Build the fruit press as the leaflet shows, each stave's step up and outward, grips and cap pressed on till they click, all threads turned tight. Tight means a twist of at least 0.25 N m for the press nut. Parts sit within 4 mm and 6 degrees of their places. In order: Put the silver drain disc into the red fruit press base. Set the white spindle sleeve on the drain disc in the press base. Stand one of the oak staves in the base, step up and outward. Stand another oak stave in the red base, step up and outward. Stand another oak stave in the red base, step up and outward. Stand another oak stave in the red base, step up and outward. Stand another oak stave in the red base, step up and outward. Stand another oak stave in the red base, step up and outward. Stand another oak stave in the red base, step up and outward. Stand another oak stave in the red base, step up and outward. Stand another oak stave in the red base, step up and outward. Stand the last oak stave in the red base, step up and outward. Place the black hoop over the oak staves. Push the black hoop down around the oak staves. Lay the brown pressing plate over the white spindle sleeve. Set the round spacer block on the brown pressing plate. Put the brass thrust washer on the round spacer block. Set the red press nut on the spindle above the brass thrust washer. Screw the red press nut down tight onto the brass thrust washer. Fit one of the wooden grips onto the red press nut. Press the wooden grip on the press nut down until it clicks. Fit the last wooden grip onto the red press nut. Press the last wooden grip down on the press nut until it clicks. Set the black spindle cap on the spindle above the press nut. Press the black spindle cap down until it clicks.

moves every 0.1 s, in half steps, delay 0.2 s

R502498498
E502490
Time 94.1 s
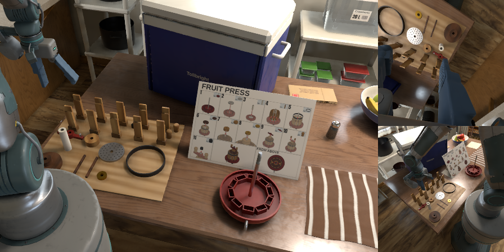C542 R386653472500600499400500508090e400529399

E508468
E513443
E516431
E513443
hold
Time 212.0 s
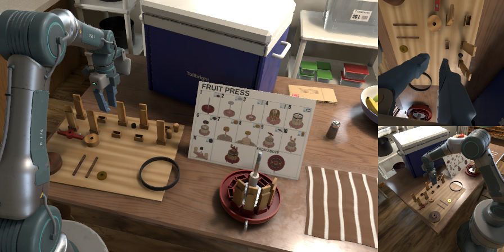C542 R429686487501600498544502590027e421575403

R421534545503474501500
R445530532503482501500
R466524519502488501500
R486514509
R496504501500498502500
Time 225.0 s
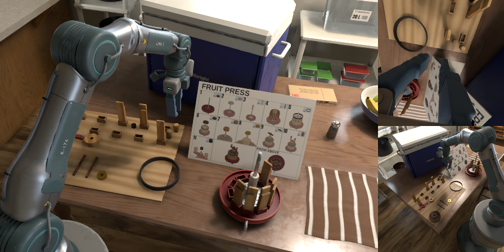C542 R489683478500600499529501596027e447580402

R472544513502494501500
R489526505502498502500
R494510499
hold
hold
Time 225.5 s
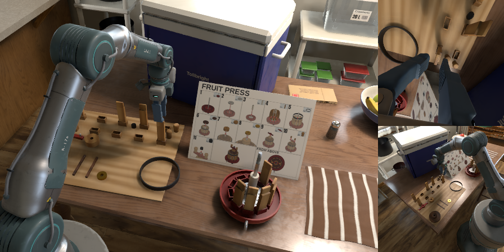C542 R477696485500600499520501598027e443585409

R500496498
hold
hold
R500498498
hold
hold
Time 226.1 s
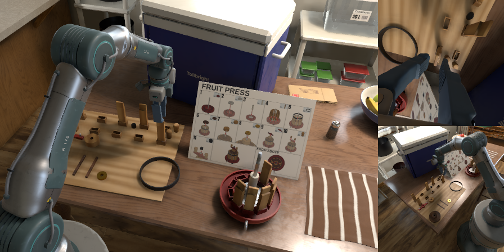C542 R477696485499600499520501598027e443585409

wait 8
R495514497
R495532497
R495546497500498498500
R498550498
R495548497
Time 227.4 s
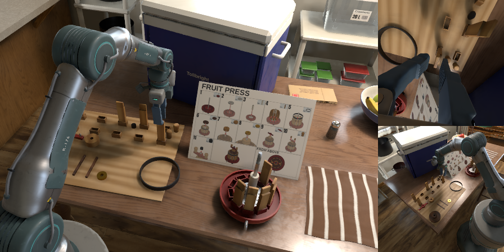C542 R477700485499600499521501598027e444587410

R497540496
R497526496
R499516494
hold
hold
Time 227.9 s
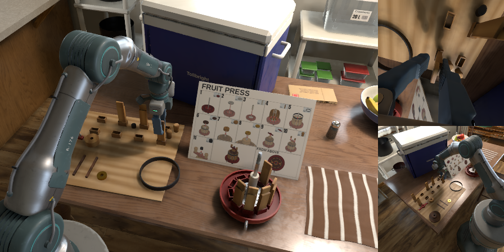C542 R476711485500600499520501598027e445591414

hold
R498496498500500500473
hold
R498498498
hold
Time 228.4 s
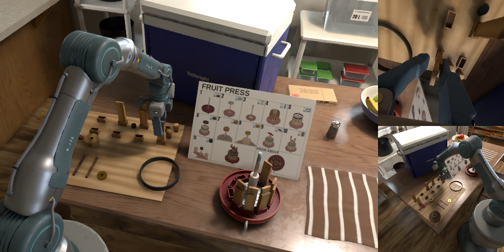C542 R476712484500600499520501598024e445592414

hold
hold
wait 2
R498476498
R500450498
R503420495
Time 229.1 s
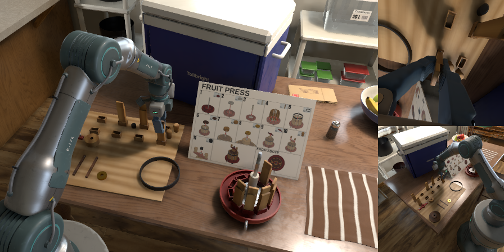C542 R476712485500600499520501598013e445591414

R510404490
R530398479
R552408467
R578430451
R592454442500502500500
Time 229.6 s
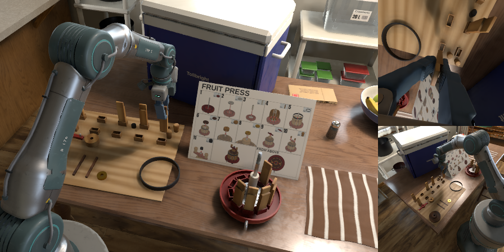C542 R481691482500600499520501598013e444583407

R599476435
R601490434500502500500
R602500433
R603508435500502498500
R600516435
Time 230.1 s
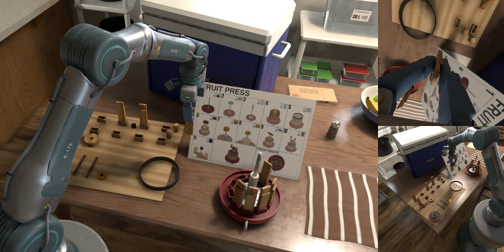C542 R506683467499600500521500598013e453580397

R600522435500502498500
R600526434
R600528436500502498500
R598530436500504498500
R594532439
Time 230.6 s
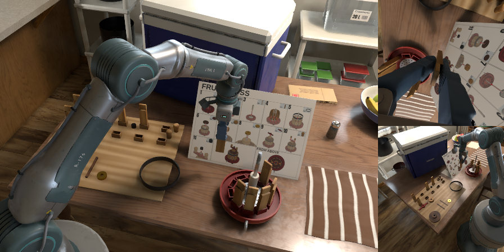C542 R534689450499600500522501598013e467585392

R585532444
R572528451
R553520464
R533512475500502498500
R514504488
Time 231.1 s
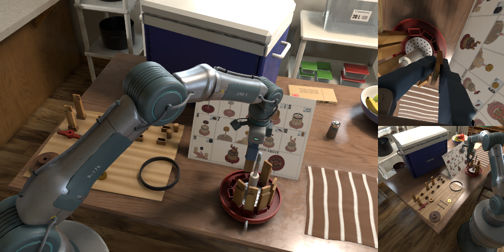C542 R556697436499600500524501597013e482596388

R503498495
hold
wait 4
R498508499
R496518499500498500500
R496522499
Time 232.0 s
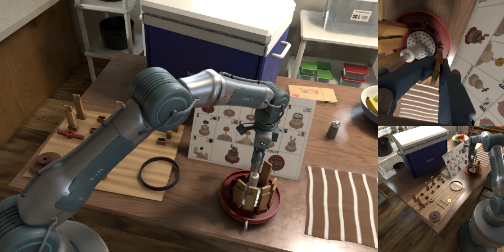C542 R560699434500600500525501597013e485599387

R498522499
R497522497
R497522497
R498512499
hold
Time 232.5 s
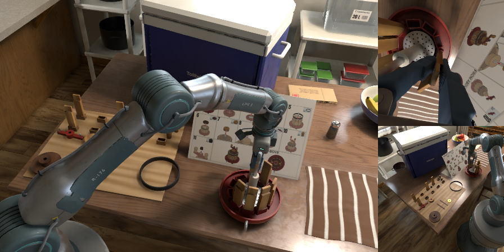C542 R559705434499600499524501597013e486601388

hold
hold
R497498497502500500514
hold
hold
hold
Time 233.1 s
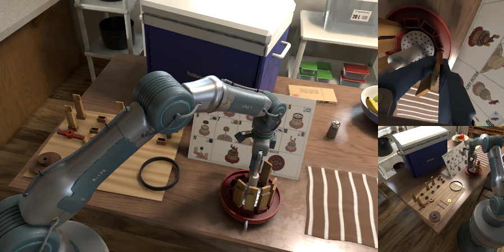C542 R559707434500600500524500597013e486602388

hold
hold
R498484500
R499464502
R500438502
R500414498
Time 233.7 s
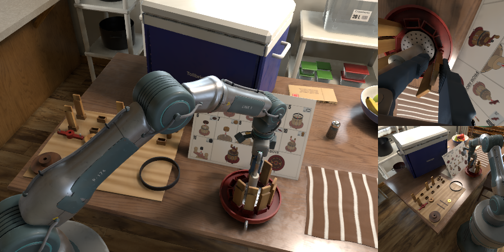C542 R559706434499600500524500597027e486602388

R496404499
R492410502500498500500
R477432508498488500500
R459452518500478500500
R431468531500466500500
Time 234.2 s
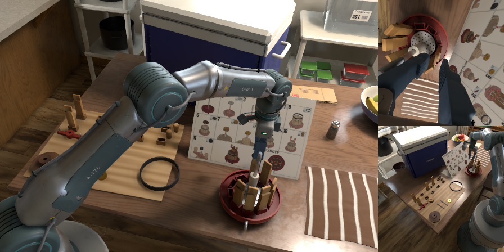C542 R559686435500600500523500597027e482595385

R408478544500454500500
R394486550500444500500
R388492552500440500500
R384496552500440500500
R383498554500440502500
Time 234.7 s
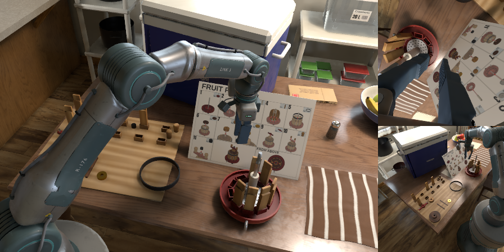C542 R541679444500600500489500599027e470584387

R384500555499440502500
R383502555499440502500
R382504554500440500500
R384504554502440501500
R385506555501440501500
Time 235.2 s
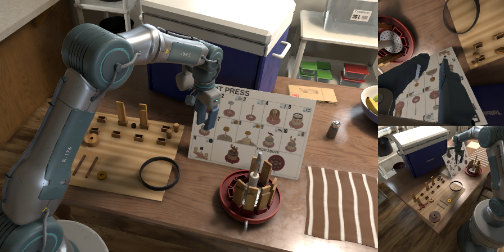C542 R511679458500600499438501578027e454577391

R385506555500440503500
R383506554498440501500
R383508553500440500500
R384508555501440502500
R384510555500440502500
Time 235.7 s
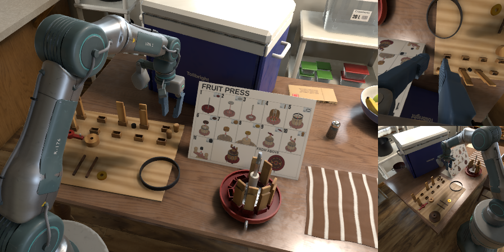C542 R483681472500600499408501539027e441575397

R384510555500440502500
R385512554502440502500
R384512553502440502500
R384512553502442500500
R385512554500442500500
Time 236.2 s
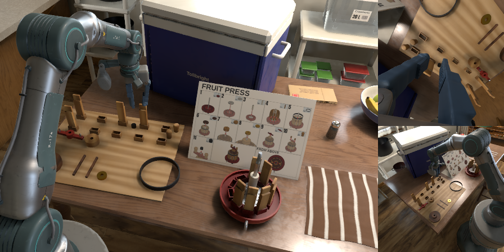C542 R450685488500600499402500479027e429577405

R386514553499440502500
R385516553501440503500
R386516551502440501500
R387514552501442501500
R389516551501444502500
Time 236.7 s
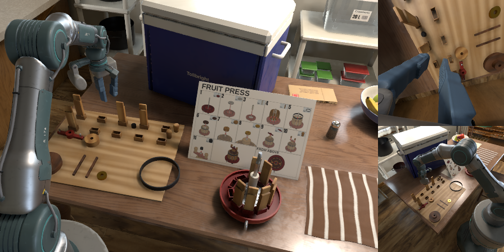C542 R420689502500600499428499431027e416585416

R401518547501448502500
R416518538501456502500
R438514528501468502500
R458512518501478502500
R477508508502486501500
